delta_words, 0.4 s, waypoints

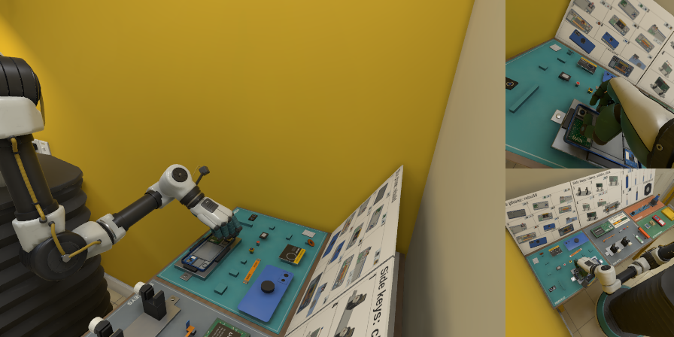R -67 490 683, 22 97 9, 87 -15 -47, 9, tips 17 30 106, 18 64 108, 6 43 74, -10 40 66, -21 39 59. Base. Camera 521, 0 37 93, 100 -1 0

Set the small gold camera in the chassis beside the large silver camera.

R right 6 up 3 near 3 tipleft 1 close 2t500502500i500500500m500500500r500500500l500500501 B500500500
